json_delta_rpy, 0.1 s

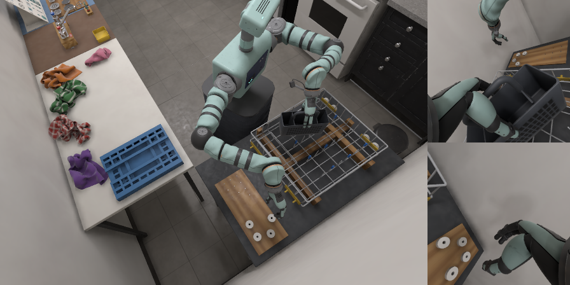R 525 -535 1100, -12 -32 -94, 94 -34 0, 45, tips 13 10 105, 20 68 105, 6 68 105. L 429 -123 1155, 0 0 -100, -62 78 0, 73, tips 12 3 104, 19 -83 106, 5 -80 106. Base. Camera 529 -771 2101, -34 30 -89, 79 61 -10

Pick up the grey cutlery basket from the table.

{"right": {"position": {"x": 3.5, "y": -2.5, "z": -9.1}}, "left": {"position": {"x": 0.3, "y": 0.6, "z": 0.0}, "grip": 0.72}}
